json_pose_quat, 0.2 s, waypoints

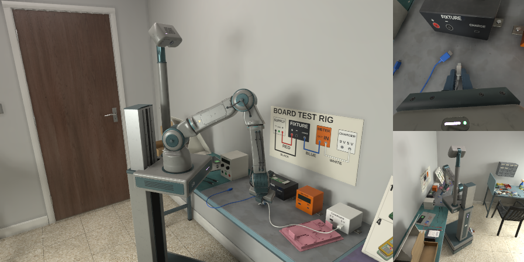R 475 97 18, -3 60 -80, 96 -19 -18, 14. Base. Camera 647 -1090 701, -39 89 -26, 92 39 -4
{"arm": {"position": [0.475, 0.097, 0.018], "rotation": [0.259, -0.750, -0.581, -0.179], "gripper": 0.014}, "base": [0.000, 0.000, 0.000]}

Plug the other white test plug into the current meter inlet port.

{"arm": {"rotation": [0.257, -0.750, -0.582, -0.181]}}
